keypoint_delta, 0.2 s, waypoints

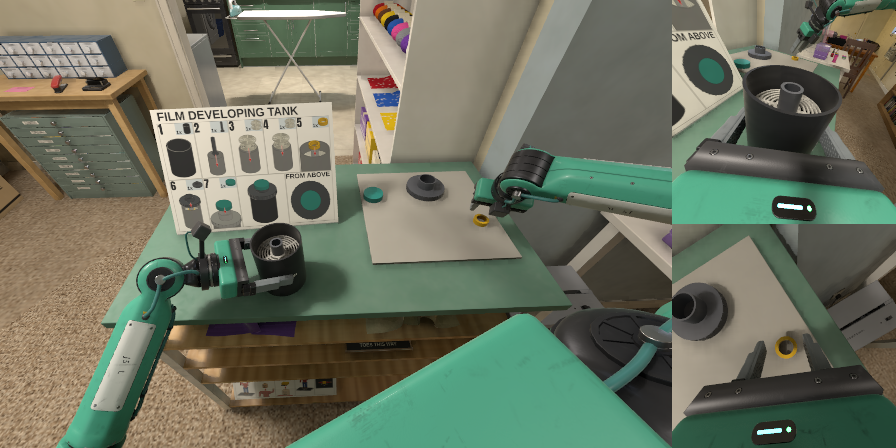R 387 472 524, 17 85 50, 94 0 -33, 54. L -119 463 353, 89 26 38, 39 1 -92, 98. Camera 1368, 0 71 70, 100 0 0

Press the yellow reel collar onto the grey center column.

R501510500501500501501500501 L500500500495500511504500489
